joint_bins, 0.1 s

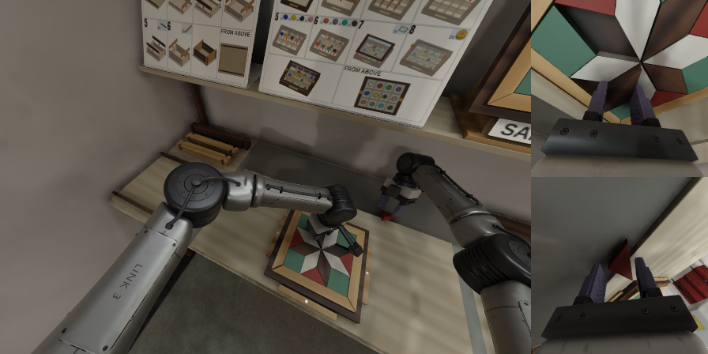R joints 74 36 -80 40 92 -107 69, 595 -418 42, -45 15 -88, -82 -45 34, 47. L joints 92 -8 -109 76 96 -72 -73, 476 -151 63, 0 0 -100, -41 91 0, 37. Torso joints 354. Base. Head 5 51. Camera 236 7 618, 63 6 -78, 9 -100 0

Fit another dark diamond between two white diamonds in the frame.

127 129 128 129 128 129 129 126 127 128 128 128 128 128 128 76 128 128 128 128 128 128
